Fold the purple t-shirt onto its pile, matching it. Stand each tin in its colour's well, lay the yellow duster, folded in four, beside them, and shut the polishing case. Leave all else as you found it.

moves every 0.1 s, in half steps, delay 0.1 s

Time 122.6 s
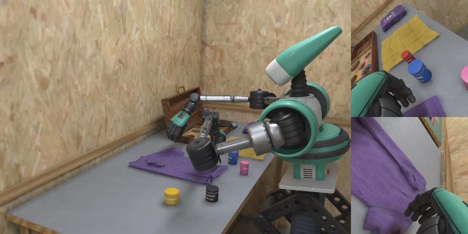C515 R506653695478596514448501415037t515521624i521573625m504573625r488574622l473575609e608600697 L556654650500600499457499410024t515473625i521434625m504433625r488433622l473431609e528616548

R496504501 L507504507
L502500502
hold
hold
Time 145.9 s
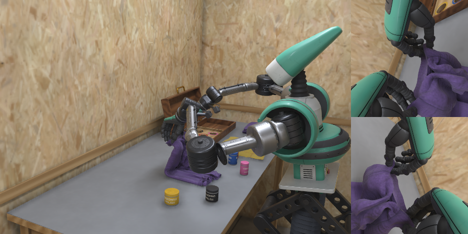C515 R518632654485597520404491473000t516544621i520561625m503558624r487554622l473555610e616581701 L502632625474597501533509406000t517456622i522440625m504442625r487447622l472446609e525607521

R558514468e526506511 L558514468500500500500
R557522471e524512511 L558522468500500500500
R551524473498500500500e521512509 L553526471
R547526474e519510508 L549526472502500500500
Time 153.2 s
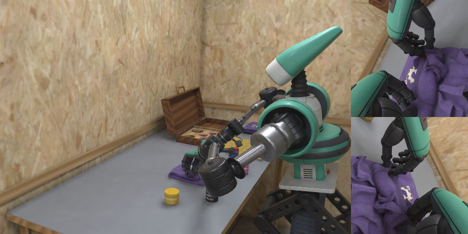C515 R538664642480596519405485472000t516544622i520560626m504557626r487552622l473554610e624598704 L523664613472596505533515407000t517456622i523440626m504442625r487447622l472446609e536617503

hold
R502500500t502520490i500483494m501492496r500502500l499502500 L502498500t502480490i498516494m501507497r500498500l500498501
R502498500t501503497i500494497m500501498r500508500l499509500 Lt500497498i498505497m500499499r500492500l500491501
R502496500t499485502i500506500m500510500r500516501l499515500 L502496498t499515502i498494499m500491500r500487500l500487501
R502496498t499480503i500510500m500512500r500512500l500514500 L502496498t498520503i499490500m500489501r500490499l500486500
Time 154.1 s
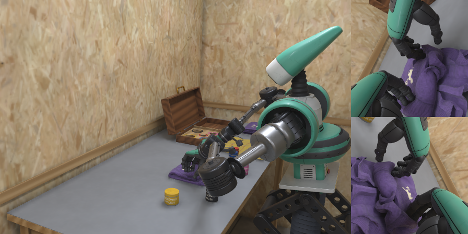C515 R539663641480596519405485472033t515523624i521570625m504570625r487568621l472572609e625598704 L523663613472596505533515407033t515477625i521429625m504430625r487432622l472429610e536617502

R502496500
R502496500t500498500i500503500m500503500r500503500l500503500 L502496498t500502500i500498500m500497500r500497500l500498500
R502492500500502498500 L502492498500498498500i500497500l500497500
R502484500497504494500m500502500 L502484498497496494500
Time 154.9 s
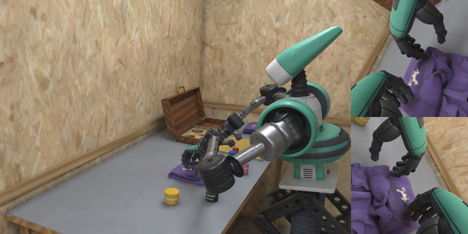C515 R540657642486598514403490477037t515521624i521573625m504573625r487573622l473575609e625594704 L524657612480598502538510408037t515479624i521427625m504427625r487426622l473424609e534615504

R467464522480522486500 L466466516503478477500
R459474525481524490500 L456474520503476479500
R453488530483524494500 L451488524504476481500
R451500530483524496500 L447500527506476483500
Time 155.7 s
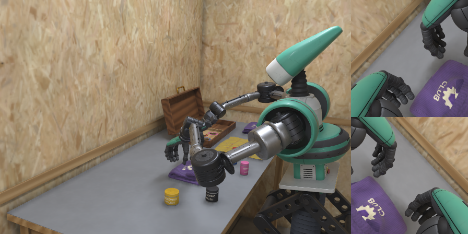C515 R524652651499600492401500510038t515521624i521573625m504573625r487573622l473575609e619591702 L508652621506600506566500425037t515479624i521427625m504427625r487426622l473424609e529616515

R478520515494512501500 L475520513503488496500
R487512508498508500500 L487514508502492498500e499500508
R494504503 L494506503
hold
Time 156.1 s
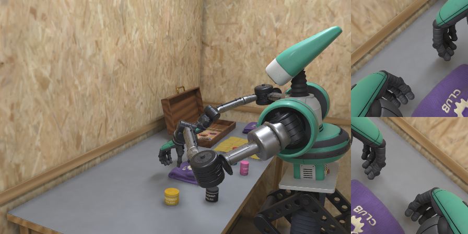C515 R519657654498599487402501519038t515521624i521573625m504573625r487573622l473575609e616594701 L503657624510599509572499431037t515479624i521427625m504427625r487426622l473424609e529618519

hold
R500500500
Rt500499500i500501500m500501500r500501500l500501500 Lt500501500i500499500m500499500r500499500l500499500
R500502498 L500502500
R500506498500498500500r500501500 L500506500500502500500
R500516498500496500500 L502514502500504500500
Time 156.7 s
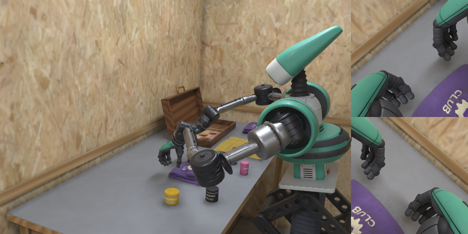C515 R518657655498599487402501520038t515520624i521574625m504573625r487574622l473576609e616594701 L502657624509599509573499432038t515480624i521427625m504427625r487426622l473424609e529617519

R499524496500494500500 L502522504500506500500
R497530494498492500500 L503530506500510500500
R495534495498490500500 L502534504500510500500
R497532494500490500500 L502532504502508500500
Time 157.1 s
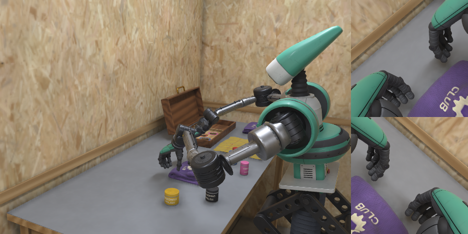C515 R518661654499599486401501515039t515520624i521574625m504574625r487574622l473576609e615596700 L502662625510599508570499428039t515480624i521426625m504426625r487426622l473424609e530619519

R499528494500492500500 L502526504502508500500
R498516496 L502518502
R500510498500498500500 L502512500500504500500
R500504500
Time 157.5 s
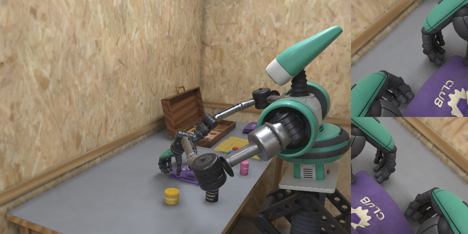C515 R518667653500599486401501510039t515520624i521574625m504574625r487574622l473576609e614599700 L503667626511599509566499425039t515480624i521426625m504426625r487426622l473424609e531621519

R500502500
hold
Lt501501500
L500500500
R500502500 L500502500
R500504500 L500504502
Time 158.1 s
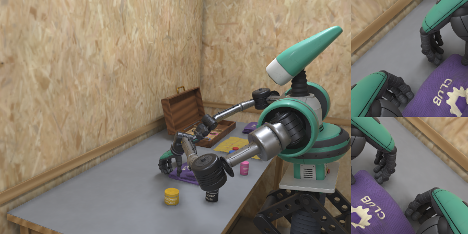C515 R517668653500599486400501510039t515520624i521574625m504574625r487574622l473576609e614599700 L503668626511599508565499424039t515481624i521426625m504426625r487426622l473424609e531621519

R500506498
R500506498t501499500 L502504500
R500506498 L502504500
R500506500
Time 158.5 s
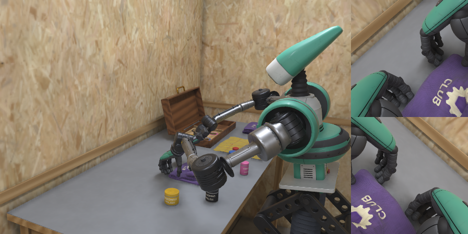C515 R517669652500599486400501510040t515519624i521574625m504574625r487574622l473576609e613599699 L503668626511599508565499424040t515481624i521426625m504426625r487426622l473424609e531621519

R500506500 L500504500
L500506500t500500501
R502506498
Rt500500501
hold
R500506500t501500501 L500508500
hold
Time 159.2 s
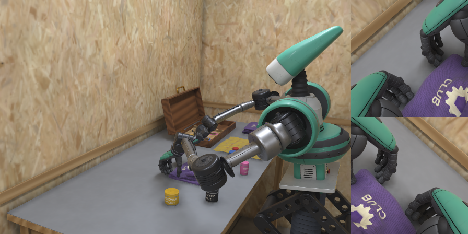C515 R517669652500599486400501510040t515520625i521574625m504574625r487574622l473576609e613600699 L503669626511599508565499424039t515480625i521426625m504426625r487426622l473424609e531621519

Rt501502500i500498500m500498500r500498500l500498500 L502506500t501498500i500502500m500502500r500502500l500502500
R502508500t500506499m500499500r500495500l500495500 Lt501495499r500506500l500506500
Rt501513497i500494499m500497499r500495500 Lt501489498i500505499m500503499r500506500
R504506499t502522495i500490498m500495499r500496500l500496500 L502506498t502482496i500508499m500505499r500505500l500505500
Rt503529491i500486497m500492498 L502506498t502475493i499512497m500506498
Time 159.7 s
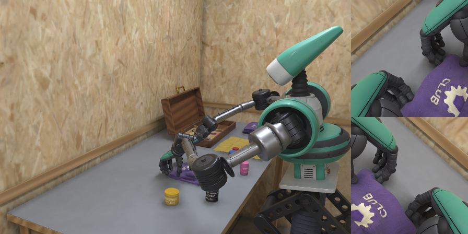C515 R518669652500599486400501509030t515526623i521570625m504572625r487570622l472572609e613600699 L503669626511599508565499424031t515475624i521429625m504429625r487431622l473429609e531621519

R502504500t502526490i500486496m501492498r500497500l500497500 L502506498t502474491i499514497m500508498r500502500l500503500
R502504500t501518493i500489497m501492498r500496500l500496500 Lt502480492i500512497m500508498r500503500l500504500
R504504499t501511496r500495500l500495500 L502504498t501488496r500504500l500504500
R504504499t501512495i499489497m500494499r500496500l500496500 L503504496t501488495i500511497m500507499r500504500l500504500
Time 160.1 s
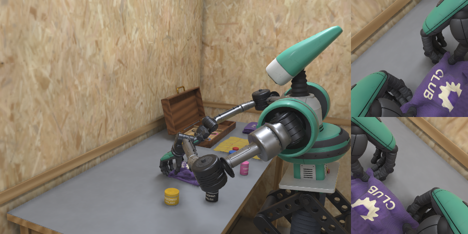C515 R518670652500599486400501510004t517545619i521563624m505565623r487566622l472568609e614600699 L504669625511599508565499424005t517456619i521437624m504435624r487434622l473433609e531622519

R504504499t501511495i499488497m500494499r500496500l500496500 Lr500504500l500503500
R504506499t501513494i499486496m500493498r500497500 L504506498t501486494i499513496m501508498r500504500l500503500
R504506499t501515493i500485495m500493498r500497500l500498500 L504506498t501485494i499514496l500503500
R506506499t501516493m500493498l500498500 L503506496t501484493m501508498r500502500
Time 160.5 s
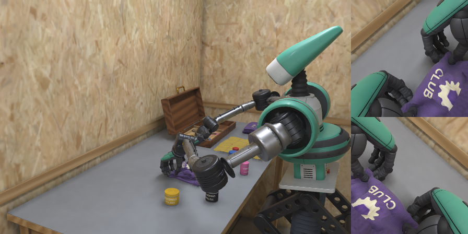C515 R519670652499599486400500510004t517545619i521563624m504563624r487562622l472563609e614600700 L504669625511599509565500424004t518456620i521437624m504436624r487438622l473437609e531622518

R506508499t501517492i499484495m500493498 Lt501482491i499516495m500509497r500502500l500502500
R506508499t501517492m500492498r500499500 L503508496t501481491i499517494r500503500l500502500
R506508499t501518491i499483494r500499500l500499500 Lm500509497
R506508499i500482494m501491497r500498500l500498500 L503508496i500517494
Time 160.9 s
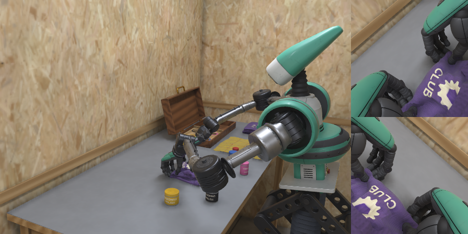C515 R519670652499599486400500510003t517545620i520564625m504562625r487559622l472561609e615600700 L505669625510599509565500424003t518456620i520437625m504437625r487441622l473440609e532622518

R506508499 Lt501480490i500518494m501510497l500501500
R506508499 L503506496r500502499
Rt501519491 Ll500501500
L502508498i498519493m500510496l500501500
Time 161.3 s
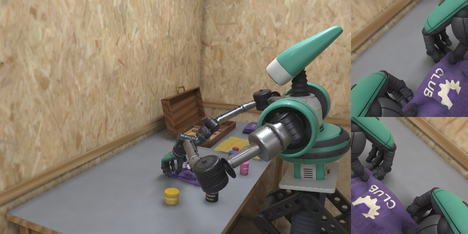C515 R520670652499599486400500510003t518545620i522563625m504562625r487558622l472560609e615600700 L505669624510599509565500424003t518456621i522437625m504438625r487442622l473441609e532622517

Rm500491497 Lt501479489r500502500l500501500
Ri499481494r500499500l500499500 Lm500510496
Rt501519490
Rm500490496
Rt501520490i498481493r500499500 Lm501510496
Rl500499500
Ri498480493m501490496
Rr500499500
hold
R504506501t501521489 L500506498
R504502501 L501500496
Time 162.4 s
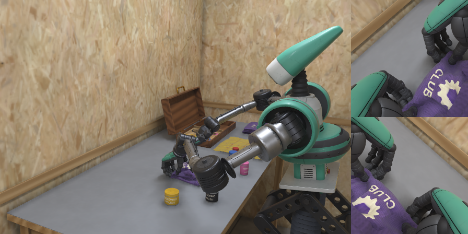C515 R520670652499599486400500510003t518545621i521563626m504562625r487556622l472558609e615600700 L505669624510599509565500424003t518456621i520438625m504438625r487444622l472442609e532622517

R504492499502498500500 L501490496
R504478499m500490496 L501478496l500501500
R504462499500500502500 L501464496502498502500t501478489i500519493
R506450499501500504500 L503452496m500510496
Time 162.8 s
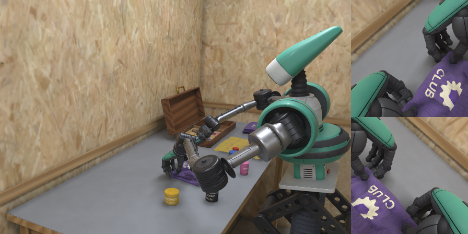C515 R521668652499599487400500509002t518545621i521563626m504561625r487556622l472558609e616599701 L505667624511599509565499424003t518456621i520438625m504439625r487444622l472442609e532621517

R508444499t501522489i499480492m501490496l500499500 L505446495502500504500
R508442497501500504500r500499500 L507444495502500504500r500501500
R510444497 L507446495504500503500i500520493
R511444495501498504500e515476508 L509446495
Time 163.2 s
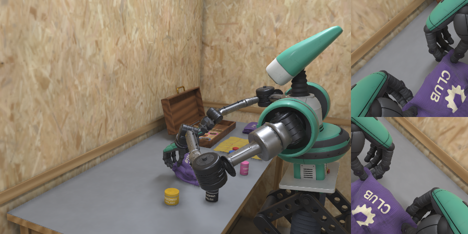C515 R522657651496599487400497509002t518545621i522563626m504561625r487555622l472557609e619596702 L507657623508599511566503425002t517456621i520438625m503439626r487444622l472443609e531618515

R511444495501498504500i498479492e515474508 L511446493502500502500m501511496l500501500
R513446494501500504500e513476506 L513446492502500504500t501477488r500501500
R515446494501500504500 L513446492504500503500i498520492
R515446494501500506500 L515446492504500503500t501476488m501511495r500502500
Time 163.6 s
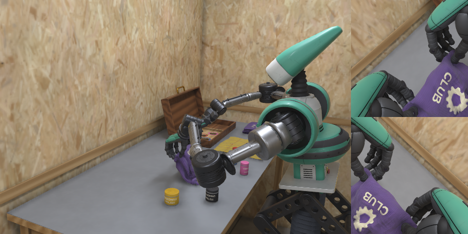C515 R524646650493599487401494508002t518545621i522563626m504561625r487555622l472557609e622591704 L509646622506599513566506425002t518456621i522438626m504439626r487445622l472444609e530615513

R515444492499500506500t501523488 L515444492504500503500e497476490
R515446492499500504500 L515446492504500503500l500501500
R513444492501500504500 L513444492
R513446494501500506500m501489496 L513446494502502502500
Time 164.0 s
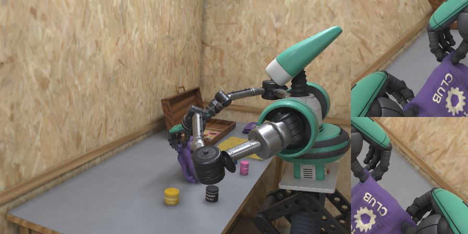C515 R527634649489599487401490508002t518545621i521563626m504561625r487555622l472557609e625587705 L511634620503599517566510425002t518456622i522438626m504439626r487446622l472444609e529611511

R511446495501500506500 L511444495504502503500
R510444497501500506500l501499500 L509446495504500503500
R507444495501500506500r500499500 L507444495504500503500
R506444497501500506500e506478499 L506444497504500503500
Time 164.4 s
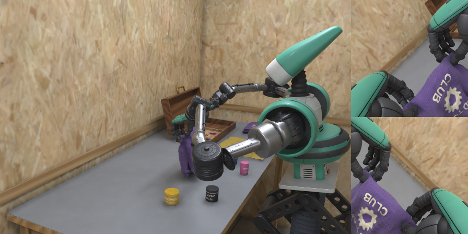C515 R529623648485598488401486508002t518545621i521563626m505560626r487555622l472557609e628584705 L514623619502598519565514425002t518456622i522438626m504439626r487446622l472445609e528607510

R504444498501500504500m500489495e506474499 L504444499505500505500
R504442499501500506500 L502444498505500505500
R504440499499500506500 L502442498505500505500
R504446498499500506500 L504446498504500503500
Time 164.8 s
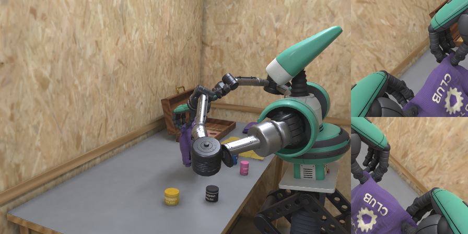C515 R530611647481597488402482508002t518545621i521563626m504560626r487554622l473556609e629580705 L514611619498597523564519426002t518456622i522438626m504439626r487446622l472445609e527604511

R502446498501500506500 L504446499504500503500i497521492
R502452498501500504500 L502452500
R502462500501500504500 L502462500502500502500
R502474500 L500474500502500502500m501512495
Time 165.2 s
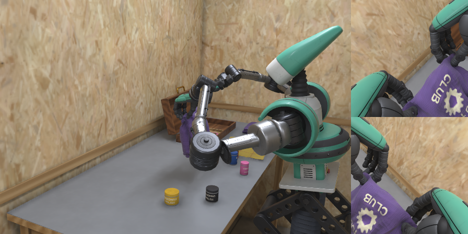C515 R530601647477597488403478508002t518545621i521563626m504560626r487554622l473556609e630577705 L515601619496597525564522426002t517456621i519438626m504439626r487446622l472445609e526600513

R500486502 L500486498502500502500
R500494500 L500494498
Lt502476488i501522492
hold
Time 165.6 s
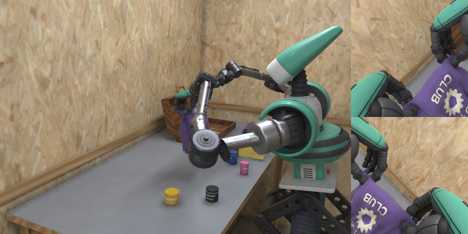C515 R530597647476596488403477508002t518545621i521563626m504560626r487554622l473556609e630576705 L515597618495596527564524427002t517456622i519438626m505440626r487446622l472445609e526599514

Lt502475487l500501500
Li500522491r501501500
hold
hold
